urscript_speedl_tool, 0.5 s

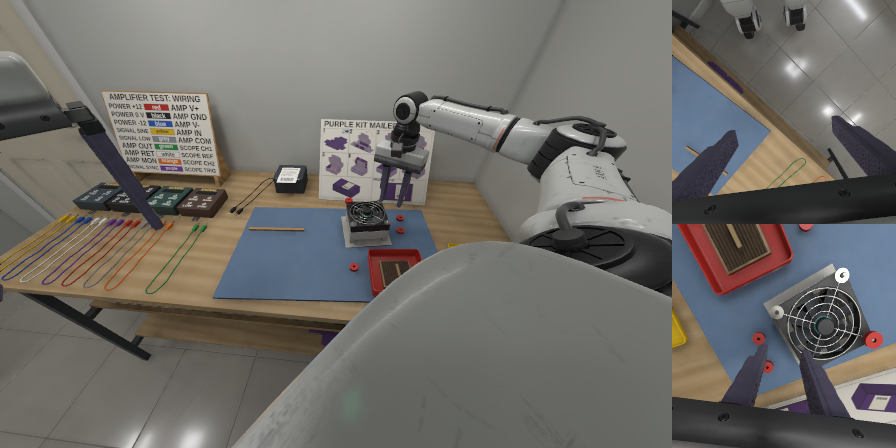R 170 413 555, 0 100 0, -84 -1 54, 44. L -280 186 161, 0 100 0, -69 0 -73, 128. Base. Head -47 43. Camera 549, 0 68 73, 100 0 0

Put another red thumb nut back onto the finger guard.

speedl(in_tool([-0.020, -0.088, 0.138, 0.01, 0.00, -1.52]), a=5) # right
rq_move(166) # right
speedl(in_tool([0.000, 0.000, 0.000, 0.00, 0.00, 0.00]), a=5) # left
rq_move(0) # left
set_base([0.000, 0.000, 0.000])
set_head([0.00, 0.00])
